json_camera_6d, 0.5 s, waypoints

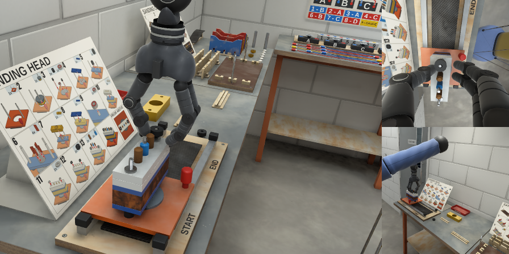R -60 6 732, -10 89 44, 96 21 -20, 37, tips 0 -33 177, 15 27 178, -15 27 178. Base. Camera 521, 10 -89 -44
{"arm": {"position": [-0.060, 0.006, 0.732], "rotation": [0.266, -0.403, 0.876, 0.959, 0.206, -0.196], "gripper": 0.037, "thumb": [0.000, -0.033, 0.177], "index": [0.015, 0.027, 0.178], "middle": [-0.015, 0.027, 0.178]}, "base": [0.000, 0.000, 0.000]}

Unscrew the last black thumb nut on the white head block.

{"arm": {"position": [-0.071, 0.002, 0.737], "rotation": [0.328, -0.388, 0.861, 0.939, 0.230, -0.254], "gripper": 0.029, "thumb": [0.000, -0.025, 0.176], "index": [0.015, 0.027, 0.178], "middle": [-0.015, 0.027, 0.178]}, "base": [0.001, 0.000, 0.000]}
